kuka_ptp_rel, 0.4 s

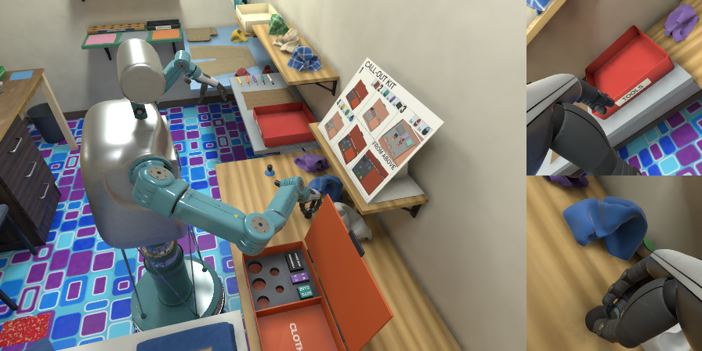R joints 71 37 -81 86 43 -53 47, 599 -173 37, 0 0 -100, 97 22 0, 18, tips 15 29 124, 21 62 125, 4 62 125. L joints 2 59 41 132 69 -100 19, 371 429 256, 0 0 -100, -100 0 0, 96, tips 15 12 123, 21 -106 124, 4 -106 125. Torso joints 298. Base. Camera 129 -948 1012, 25 70 -66, 94 -34 0

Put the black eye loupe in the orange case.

R: PTP_REL {A1 0.37, A2 0.28, A3 0.20, A4 0.72, A5 0.30, A6 -0.67, A7 0.01}
R: GRIP(3.1)
